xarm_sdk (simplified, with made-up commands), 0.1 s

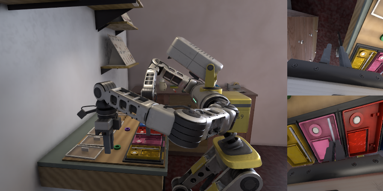R 347 16 59, 0 0 -100, -7 -100 0, 5. L 469 323 142, 0 0 -100, -7 -100 0, 22. Base. Camera 296 911 479, 8 -97 -24, -100 -8 -2
right.set_servo_cartesian([346.7, 16.4, 58.6, 179.9, 0.0, -4.2])
right.set_gripper_position(40)
left.set_servo_cartesian([469.2, 323.2, 141.9, 179.9, -0.1, -4.2])
left.set_gripper_position(169)
base.move(0.0, 0.0, 0.0)

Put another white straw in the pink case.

right.set_servo_cartesian([346.3, 16.5, 51.3, 180.0, 0.4, -4.2])
right.set_gripper_position(58)
left.set_servo_cartesian([469.3, 323.3, 141.8, 179.9, -0.1, -4.2])
base.move(0.0, -0.1, 0.0)
